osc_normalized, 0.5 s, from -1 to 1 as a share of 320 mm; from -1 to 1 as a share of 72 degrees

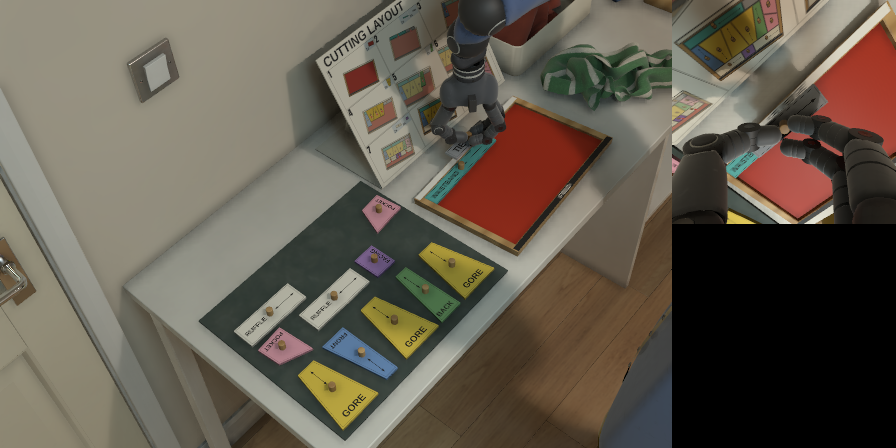R 684 -205 59, -1 -3 -100, -71 -70 3, 2, tips 0 -15 159, 15 13 161, -15 6 158. Camera -47 860 1313, 48 -44 -76, -75 -66 -9

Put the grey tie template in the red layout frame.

[-0.028, -0.312, -0.018, 0.000, 0.000, 0.000, 1.00, 0.000, 0.000, 0.000, 0.000, 0.000, 0.000, 0.000, 0.000, 0.000]
